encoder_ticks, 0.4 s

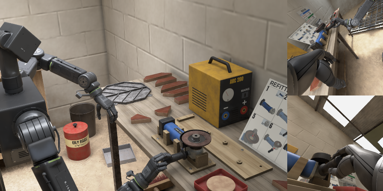R joints 6 33 -40 94 70 65 -33, 533 -219 46, 100 1 0, 0 -26 97, 20, tips 13 23 104, 21 54 105, 5 56 105, -8 36 47, -19 35 43. L joints 110 68 -124 122 96 -36 -12, 437 192 65, 0 0 -100, -50 87 0, 62, tips 13 -2 104, 17 -76 105, 3 -77 105, -10 -77 102, -23 -76 91. Torso joints 699. Base. Camera -49 -1251 856, 39 82 -41, 89 -45 -5
2118,2420,1597,3120,2848,2782,1667,20,13,23,104,21,54,105,5,56,105,-8,36,47,-19,35,43,3301,2818,632,3440,3135,1637,1911,62,13,-2,104,17,-76,105,3,-77,105,-10,-77,102,-23,-76,91,699,0,0,2048

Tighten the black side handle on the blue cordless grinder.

2113,2391,1606,3123,2878,2796,1692,5,20,59,86,17,36,98,4,38,97,-8,36,47,-18,36,43,3301,2818,632,3439,3136,1637,1910,62,13,-2,104,17,-76,105,3,-77,105,-10,-77,102,-23,-78,90,699,0,0,2048
